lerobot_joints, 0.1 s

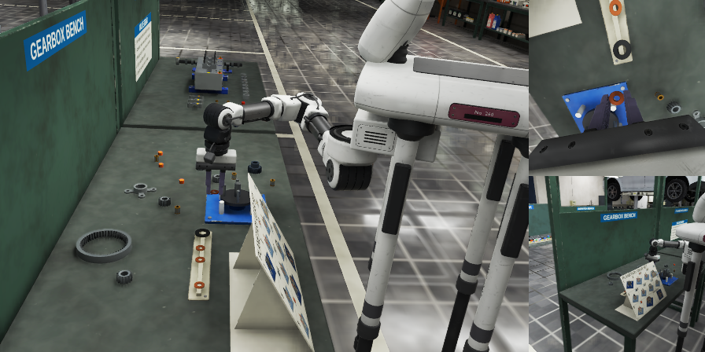R joints 64 98 -78 127 -77 93 -46, 615 8 123, 1 1 -100, 94 34 1, 24. Torso joints 632. Base. Camera 149 1295 786, 22 -89 -41, -96 -27 7
{"j1.pos": 63.8, "j2.pos": 98.4, "j3.pos": -78.3, "j4.pos": 127.0, "j5.pos": -76.6, "j6.pos": 93.4, "j7.pos": -45.6, "grip.pos": 22, "t1.pos": 631.8, "forward.pos": 0.0, "left.pos": 0.0, "turn_left.pos": 0.0}

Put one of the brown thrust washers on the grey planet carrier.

{"j1.pos": 71.7, "j2.pos": 97.2, "j3.pos": -77.8, "j4.pos": 126.9, "j5.pos": -77.6, "j6.pos": 94.9, "j7.pos": -53.7, "grip.pos": 17, "t1.pos": 631.8, "forward.pos": -0.1, "left.pos": 0.1, "turn_left.pos": 0.0}
